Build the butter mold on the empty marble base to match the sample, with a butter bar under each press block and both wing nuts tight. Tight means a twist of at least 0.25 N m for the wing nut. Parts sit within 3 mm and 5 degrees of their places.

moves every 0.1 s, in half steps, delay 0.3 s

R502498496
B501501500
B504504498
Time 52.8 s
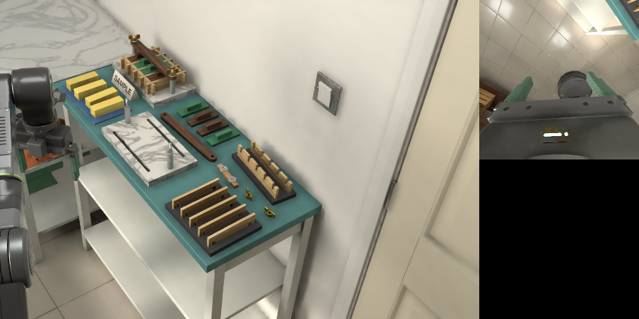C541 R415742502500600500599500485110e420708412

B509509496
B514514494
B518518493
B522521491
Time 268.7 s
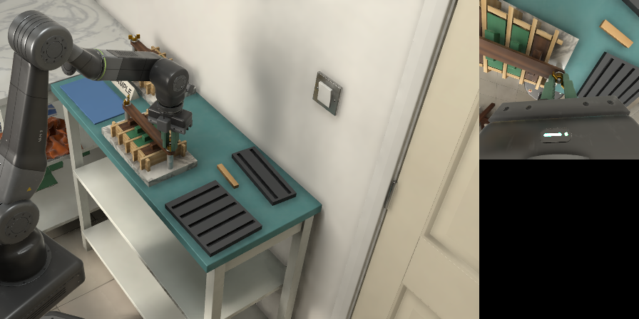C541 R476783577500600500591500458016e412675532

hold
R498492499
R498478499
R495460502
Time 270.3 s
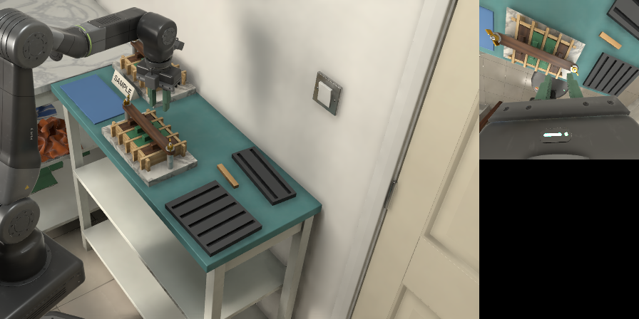C541 R467756589500600500590500457031e403671527

hold
hold
hold
hold
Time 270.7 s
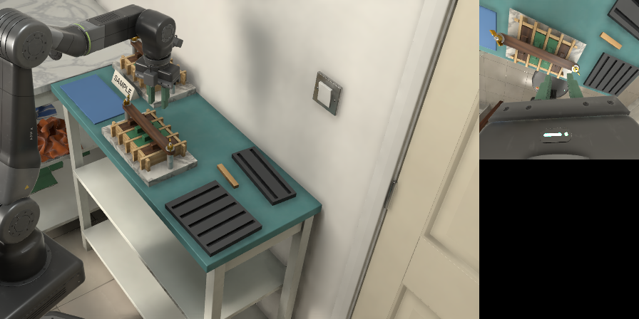C541 R467755589500600500590500457031e403671527

hold
hold
hold
hold
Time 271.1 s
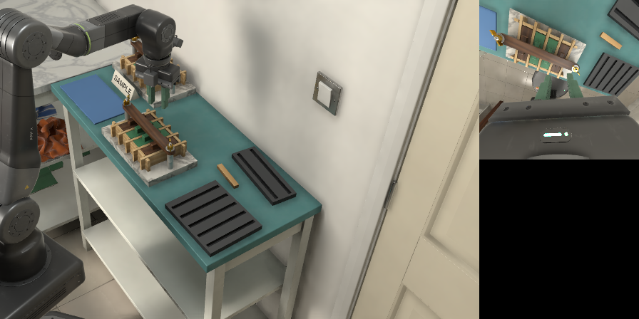C541 R467755589500600500590500457031e403671527

hold
hold
hold
hold
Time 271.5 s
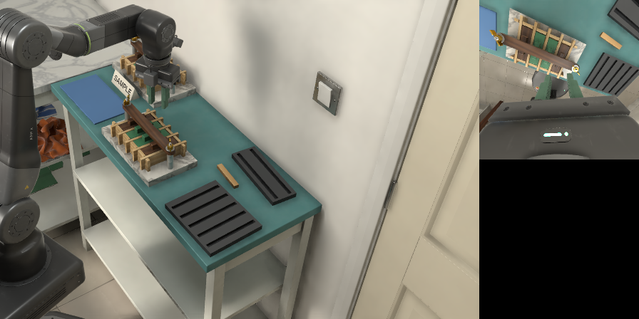C541 R467755589500600500590500457031e403671527

done
